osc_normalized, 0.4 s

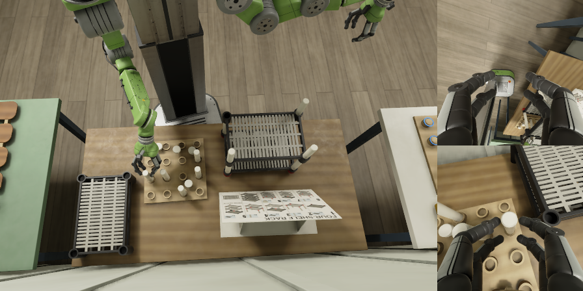R 403 -235 106, 56 -25 -79, -41 -91 0, 30, tips 19 -23 147, 18 23 147, -18 20 147, -18 -20 147. L 123 738 340, 0 -18 -98, 100 3 0, 51, tips 18 34 147, 18 -34 147, -18 -34 147, -18 33 147. Base. Camera 764 -48 1266, -32 11 -94, 27 96 2

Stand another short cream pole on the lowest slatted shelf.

[0.000, 0.000, 0.000, 0.000, 0.000, 0.000, 1.00, 0.000, 0.131, -0.050, 0.000, -0.182, -0.078, 0.000, -0.154, -0.074, 0.000, 0.154, -0.074, 0.000, 0.000, 0.000, 0.000, 0.000, 0.000, 0.18, 0.000, 0.000, 0.000, 0.000, 0.000, 0.000, 0.000, 0.000, 0.000, 0.000, 0.000, 0.000, 0.000, 0.000, 0.000]
